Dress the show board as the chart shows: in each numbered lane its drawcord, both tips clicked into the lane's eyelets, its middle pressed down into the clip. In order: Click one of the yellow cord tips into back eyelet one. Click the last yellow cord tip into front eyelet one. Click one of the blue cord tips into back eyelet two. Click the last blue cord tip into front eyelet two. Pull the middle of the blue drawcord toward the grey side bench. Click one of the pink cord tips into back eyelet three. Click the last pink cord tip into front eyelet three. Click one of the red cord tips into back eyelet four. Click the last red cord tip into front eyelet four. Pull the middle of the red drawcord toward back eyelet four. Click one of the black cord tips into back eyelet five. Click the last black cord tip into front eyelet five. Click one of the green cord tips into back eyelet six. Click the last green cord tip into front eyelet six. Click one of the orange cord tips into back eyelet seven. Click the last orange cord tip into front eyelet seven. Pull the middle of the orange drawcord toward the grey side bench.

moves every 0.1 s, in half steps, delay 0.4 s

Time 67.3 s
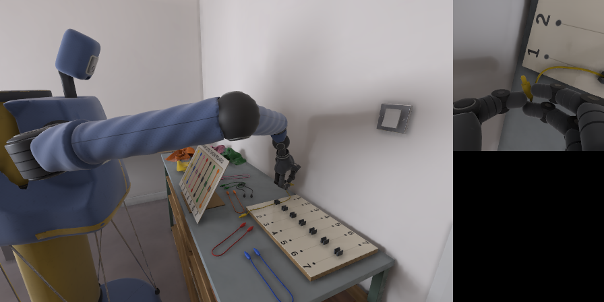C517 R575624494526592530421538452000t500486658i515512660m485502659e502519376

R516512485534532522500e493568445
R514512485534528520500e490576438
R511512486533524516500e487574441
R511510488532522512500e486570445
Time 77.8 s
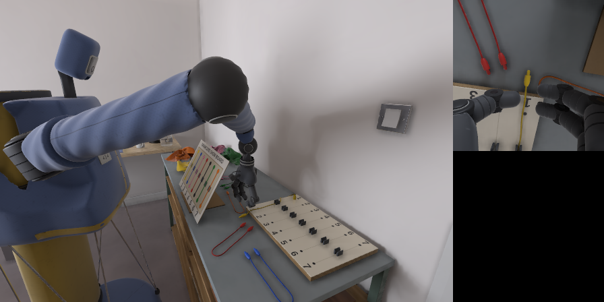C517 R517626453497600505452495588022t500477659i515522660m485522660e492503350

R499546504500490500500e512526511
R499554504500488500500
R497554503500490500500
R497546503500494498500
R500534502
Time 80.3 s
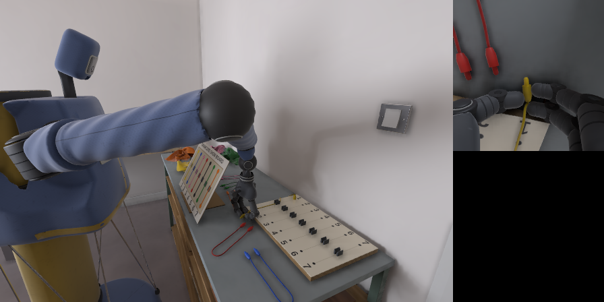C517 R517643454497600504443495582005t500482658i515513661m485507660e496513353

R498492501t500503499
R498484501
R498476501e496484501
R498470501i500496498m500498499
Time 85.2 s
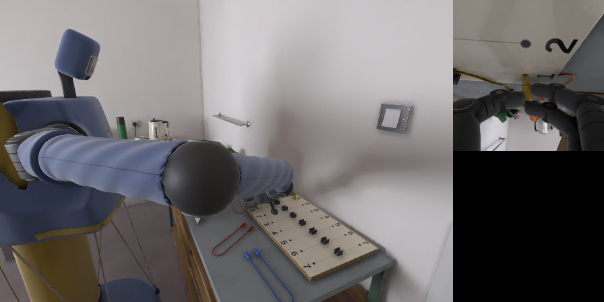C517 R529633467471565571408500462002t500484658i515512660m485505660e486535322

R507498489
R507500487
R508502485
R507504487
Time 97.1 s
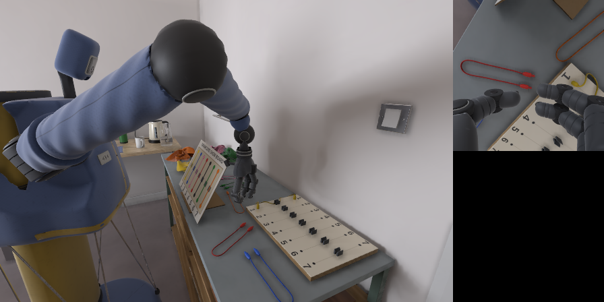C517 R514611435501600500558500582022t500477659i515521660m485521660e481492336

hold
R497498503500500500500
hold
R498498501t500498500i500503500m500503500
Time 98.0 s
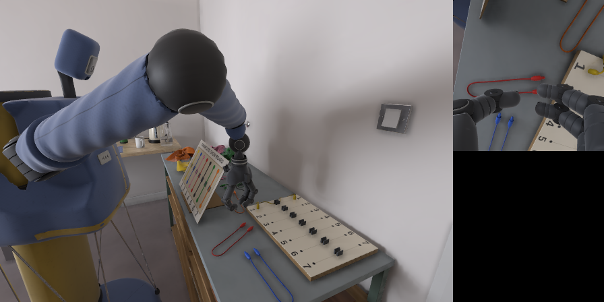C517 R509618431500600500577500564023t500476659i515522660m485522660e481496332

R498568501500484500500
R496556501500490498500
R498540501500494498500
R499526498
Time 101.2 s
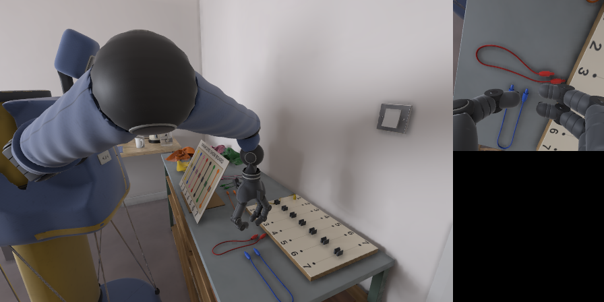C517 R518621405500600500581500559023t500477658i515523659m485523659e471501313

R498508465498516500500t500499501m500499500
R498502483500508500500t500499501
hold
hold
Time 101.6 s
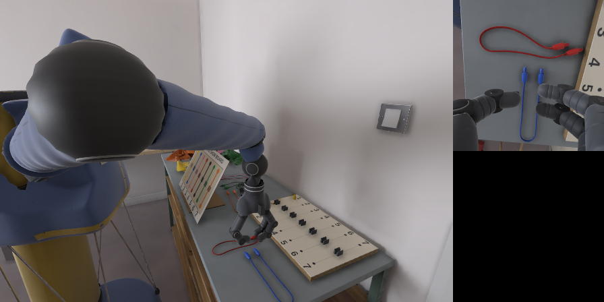C517 R518624390500600501591500541022t500478658i515522660m485522660e463506301

R500498502498500500500
hold
hold
hold
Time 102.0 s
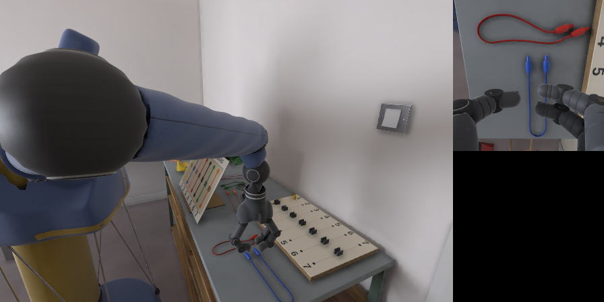C517 R518626384500600501594500533022t500477659i515522660m485522660e461508297

hold
hold
hold
hold
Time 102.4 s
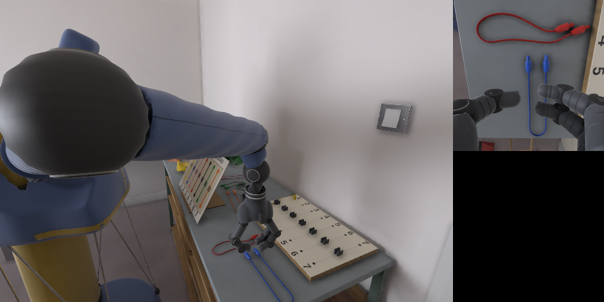C517 R518626384500600500594500533022t500477659i515522660m485522660e461508298

hold
hold
hold
hold
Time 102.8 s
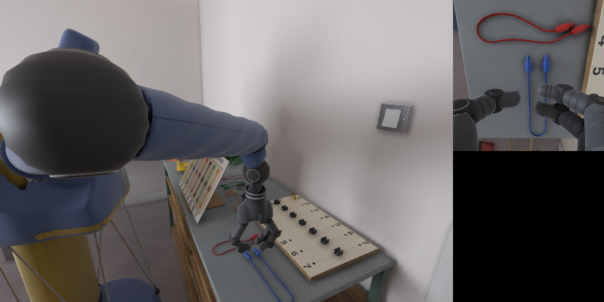C517 R518626384500600500594500533022t500477659i515522660m485521660e461507298

hold
hold
hold
hold
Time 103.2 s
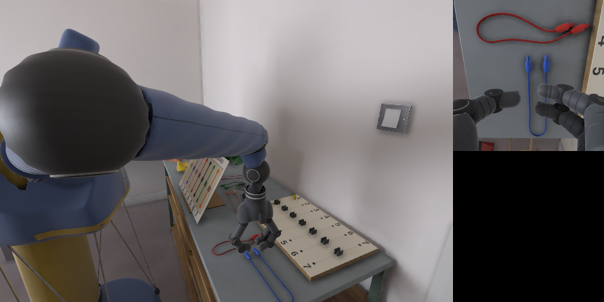C517 R518626384500600500594500533022t500477659i515522660m485521660e461507298

hold
hold
hold
hold
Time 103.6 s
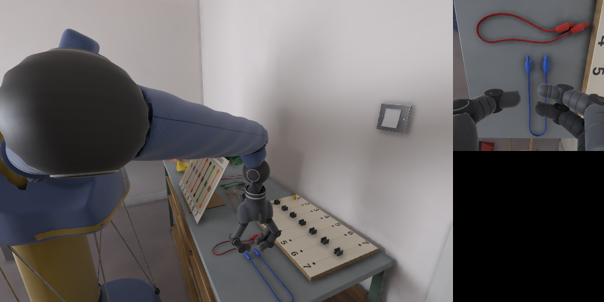C517 R518626384500600500594500533022t500477659i515522660m485521660e461507298

hold
hold
hold
hold
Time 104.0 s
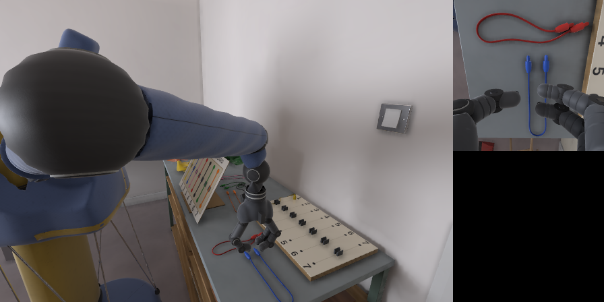C517 R518626384500600500594500533022t500477659i515522660m485521660e461507298

hold
hold
hold
hold
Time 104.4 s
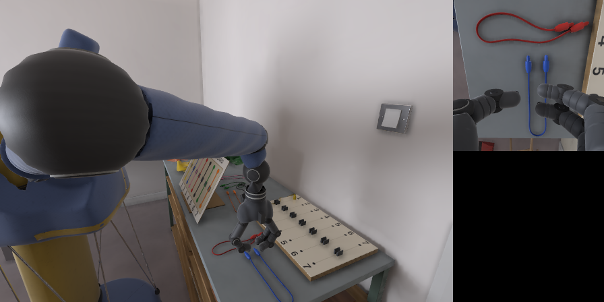C517 R518626384500600500594500533022t500477659i515522660m485521660e461507298

hold
R501480506500498500500
R507468512500496500500
R519480523500494500500
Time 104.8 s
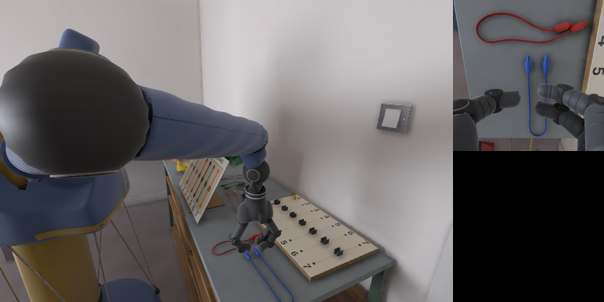C517 R518626384500600500594500533022t500477659i515522660m485521660e461507298

R529502532500490500500
R530516530500490500500
R524516522500494500500e523504524
R509510513
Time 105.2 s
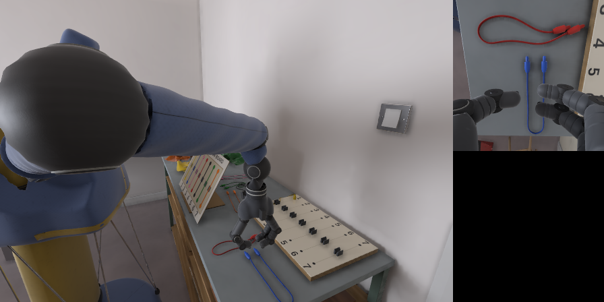C517 R519623385500600500594500535022t500477659i515522660m485521660e461506299

R501500506500498498500
hold
hold
R498512501
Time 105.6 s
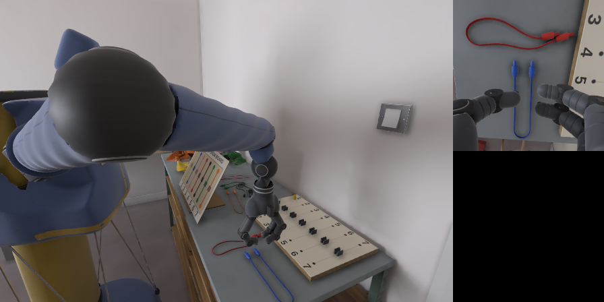C517 R525625391499600500592501540022t500477659i515522660m485521660e467506305

R500530502500498500500
R500550502500496500500
R499558504500496500500e517530508
R499554504
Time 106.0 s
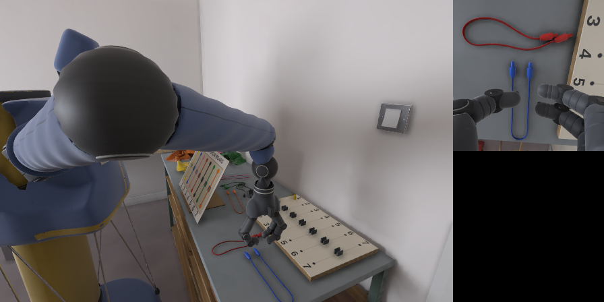C517 R526626391500600500591500541022t500477659i515522660m485521660e467506305

R499542504500498498500
R495528505
R494516509
R492504517
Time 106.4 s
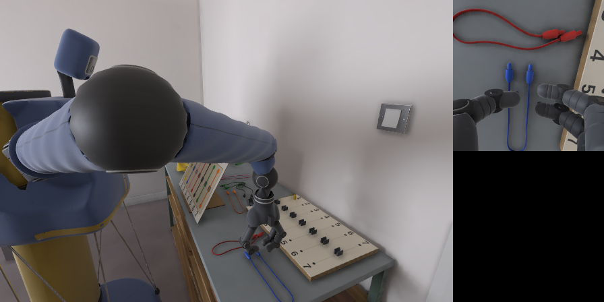C517 R526636392499600500590501543022t500477659i515522660m485521660e470511306

R490500518
R493496513
hold
hold
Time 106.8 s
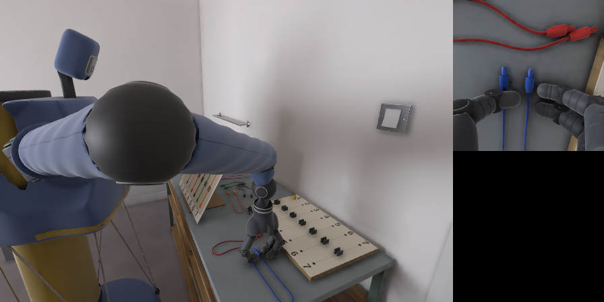C517 R525643392500600500590500543022t500477659i515522660m485521660e472514307

R498498501
hold
Rt500505500i500495500m500495500
hold
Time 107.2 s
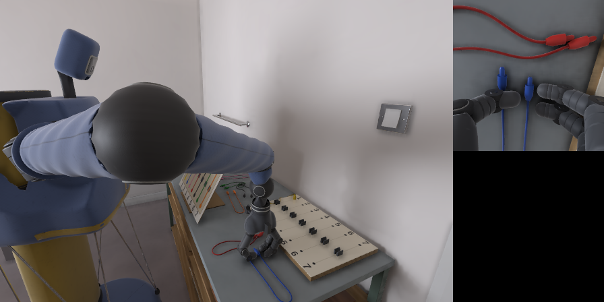C517 R524643395500600500590500543022t500477659i515522660m485521660e473515308

Ri500495500m500495500
Rt500503500i500495500m500495500
Rt500503500i500495500m500495500
Rt500503500i500495500m500495500
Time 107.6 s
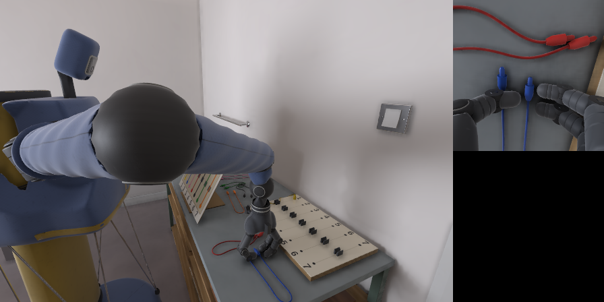C517 R524643395500600500590500543020t500478659i515521660m485520660e473515308

Rt500504500i500495500m500495500
Rt500499500i500501500m500495500
Rm500495500
Rm500495500
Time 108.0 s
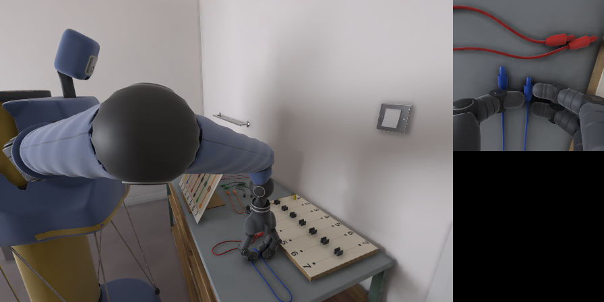C517 R524643395500600500590500543008t500483659i515514660m485514660e473515308

Rm500495500
Rt500502499i500499499m500500499
Rt500504498i500497499m500500499
hold
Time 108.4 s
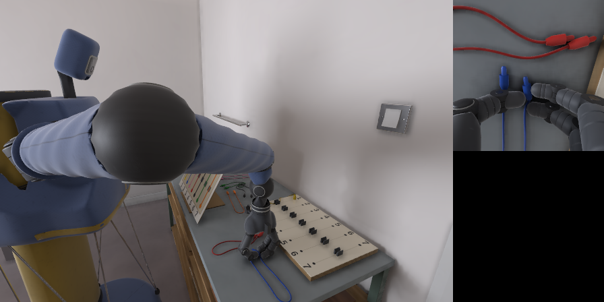C517 R524643395500600501590500543005t500483659i515513660m485508660e473515308

R498494501
R498488501t500501500
R498482501
R498476501e499484506
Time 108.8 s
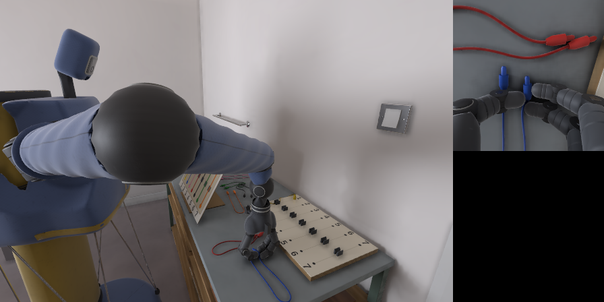C517 R524643395500600500590500543002t500484658i515513660m485505659e473515308

R498470501t500502500e497484503
R500462502
R500458502m500499500
R498462501t500502499
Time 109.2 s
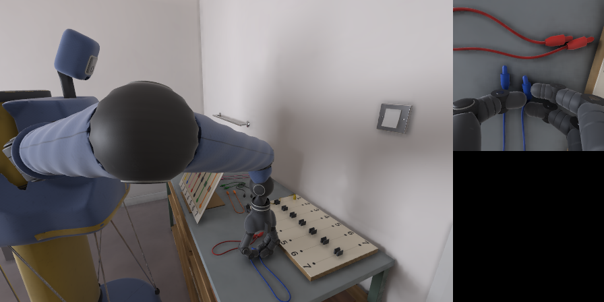C517 R524641395500600501590500544001t500485658i515512660m485505659e472514308

R498472501i500498500
R498484501
hold
Rm500499500
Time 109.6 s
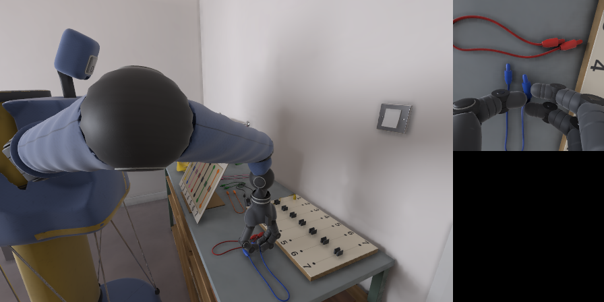C517 R524634395500600501590499544001t500486659i515512660m485505659e471510308

Ri500497499
R498490501498496500500
R491468502499482498500
R485440505499466494500e480468491
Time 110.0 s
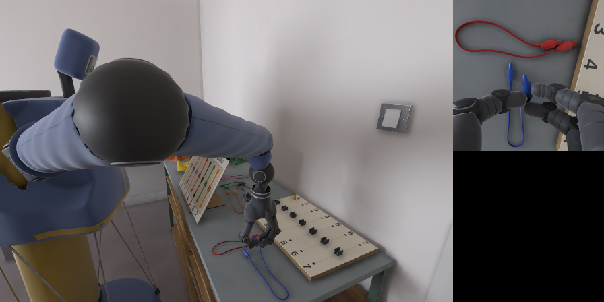C517 R524631395500600501590500544000t500486659i515512660m485505659e470509307

R475410509498456491500e467452484
R468388513498450489500t500503499e459444482
R464374514496444489500m500499500e453440481
R462366514495440488500e450436484
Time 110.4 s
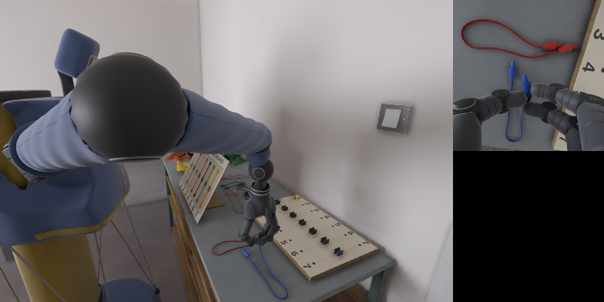C517 R524627395501600500586499551000t500486659i515512660m485504659e469507307

R459364515493436488500t500503498e448438486
R460364513491434487500e447440487
R464364512487430487500e447440489
R469364509484428488500e447442491
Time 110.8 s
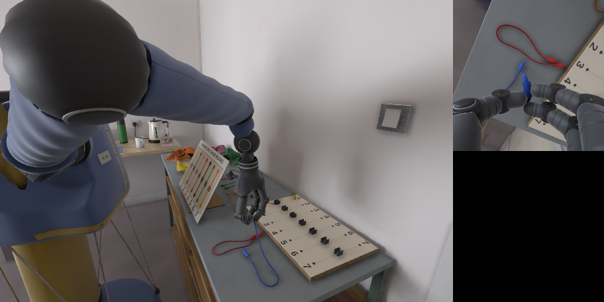C517 R517604397510599501560493579000t500486659i515512661m485504659e461495303

R478364505482426488500e446444493
R485362503480424487500e446448495
R488362505478424489500e449446500
R487366509476424488500e453448507
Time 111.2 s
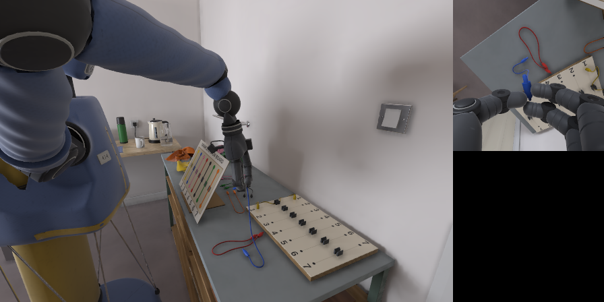C517 R510576399520598501515496599000t500486659i515512661m485503659e449481300

R486374517474422488500e458448511
R481390526474422490500e461452515
R479414536473420492500e471458518
R476440541471418491500e473462518
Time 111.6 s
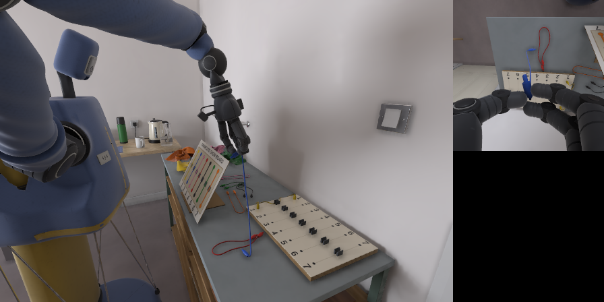C517 R508547399529596502461510591000t500486659i515512661m485503659e437469300

R475468545471416493500e477466517
R474488547470414495500e486478515
R476496548472414497500e497488512
R476498550472414495500e502490511
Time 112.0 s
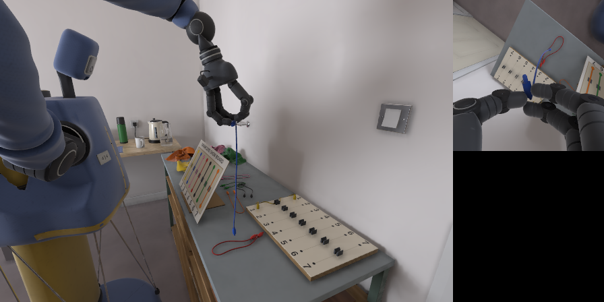C517 R504527405535594503419529551000t500486659i515512661m485503659e429458304

R474498549472414495500e502490511
R473496551475416494500e501490513
R479496546475418494500e502494511
R482498539475422494500e504494509
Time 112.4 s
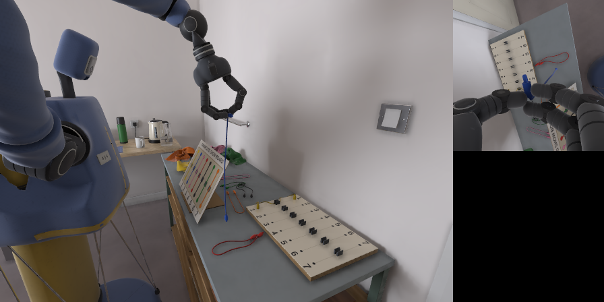C517 R499524414536593506408536488000t500486659i515512661m485503659e426452309

R486500532475426494500e503496507
R490498526477428494500e501496504
R494496517477434494500e500498502
R498500510477438492500
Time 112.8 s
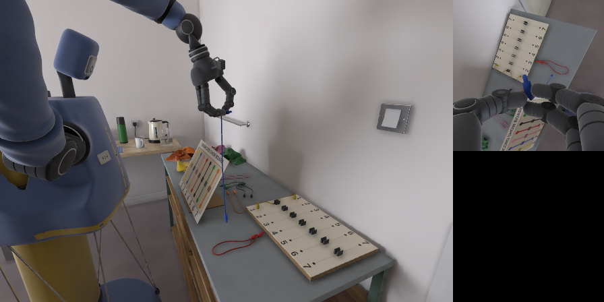C517 R495524424535593509435531431000t500486659i515512661m485503659e426448313

R500514508479442495500
R500528508480446497500e510506500
R500544508482450498500e514508501
R496550509484454500500
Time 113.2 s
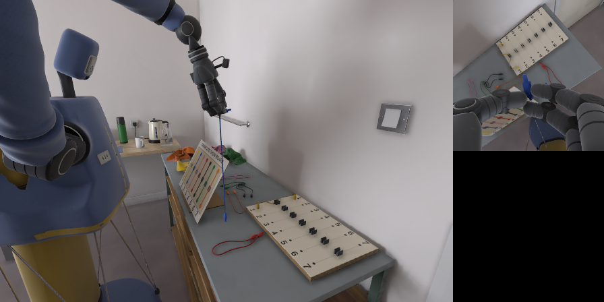C517 R494524429534593510479518404000t500486659i515512661m485503659e426445316

R496546507485460501500
R497534505488466499500
R497516503494480499500
R495502503
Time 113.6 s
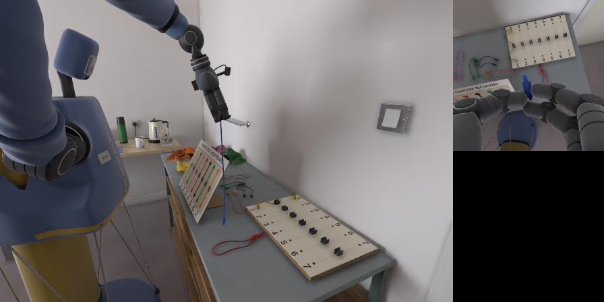C517 R494532430533594510518504402000t500486659i515512661m485503659e428446318

hold
R497498503500500500500
hold
hold
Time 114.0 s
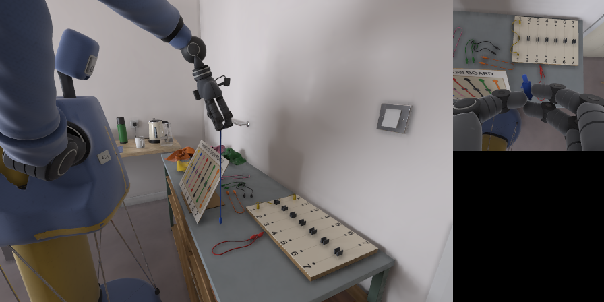C517 R494538430531595510537498407000t500486659i515512661m485503659e432447319

hold
hold
R496496501498500500500
hold
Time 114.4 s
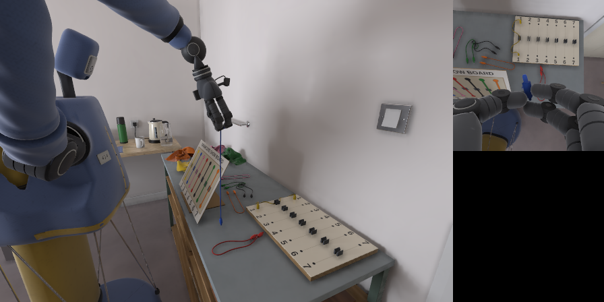C517 R494538431530595510537498407000t500486659i515512661m485503659e432448319

hold
hold
hold
hold
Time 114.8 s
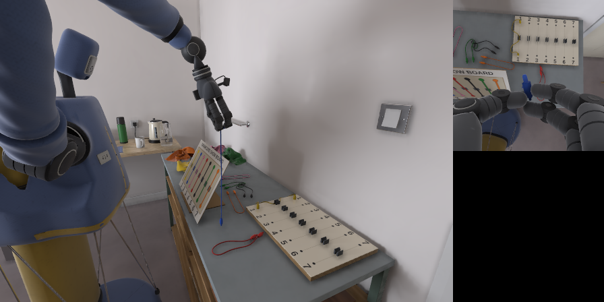C517 R494538430531595509537497407000t500486659i515512661m485503659e432447319

hold
hold
hold
hold
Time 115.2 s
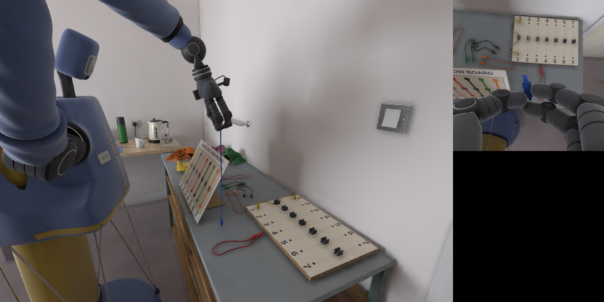C517 R494538430531595509537497407000t500486659i515512661m485503659e432447319

hold
hold
hold
hold
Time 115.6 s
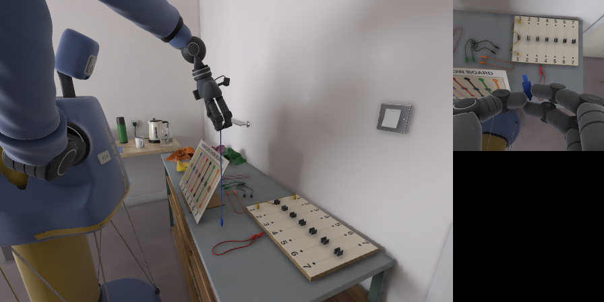C517 R494538430531595509537497407000t500486659i515512661m485503659e432447319

hold
hold
R514500510
R531504516
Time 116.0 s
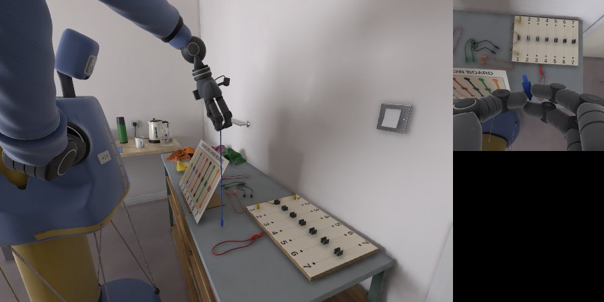C517 R494538430531595509537497407000t500486659i515512661m485503659e432447319

R556510526e533506524
R572512534502500500500e541506534
R585518539e551510543
R593524541500500500500e559516547
